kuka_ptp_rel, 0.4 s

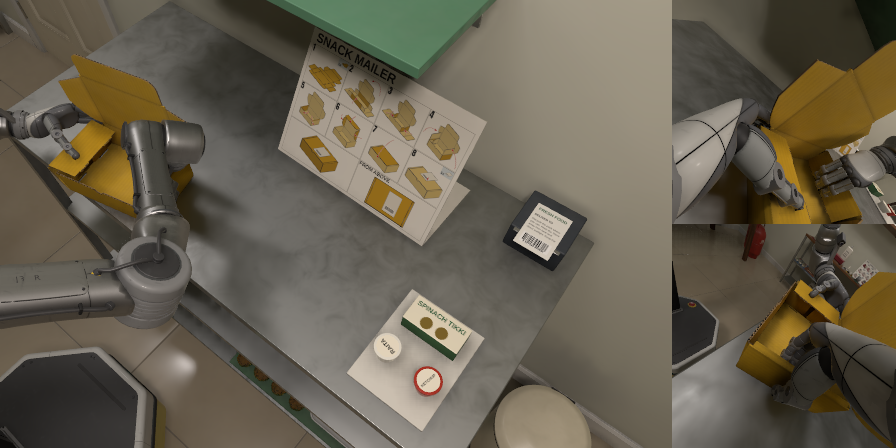R joints 49 37 -63 89 87 -60 -54, 582 -85 876, 1 -5 -100, -22 97 -5, 29, tips 15 28 133, 25 73 134, 7 74 134, -11 73 131. L joints 29 54 -68 104 111 17 32, 580 123 927, 15 -97 -19, -98 -17 12, 104, tips 9 11 132, 24 -106 137, 6 -112 135, -12 -113 132. Torso joints 873. Base. Camera 278 -821 1872, 41 33 -85, 62 -78 0

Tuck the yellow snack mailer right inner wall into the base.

R: PTP_REL {A1 0.20, A2 0.65, A3 -0.32, A4 0.82, A5 -1.03, A6 -0.35, A7 0.99}
R: GRIP(11.6)
R: SET_thumb({thumb_x 0.1, thumb_y 6.1, thumb_z -1.1})
R: SET_index({index_x -0.8, index_y -5.0, index_z -0.2})
R: SET_middle({middle_x 0.0, middle_y -4.3, middle_z -0.4})
L: PTP_REL {A1 -0.03, A2 0.03, A3 0.02, A4 0.06, A5 0.01, A6 0.01, A7 -0.04}
L: GRIP(88.3)
L: SET_index({index_x 0.2, index_y -1.4, index_z -0.4})
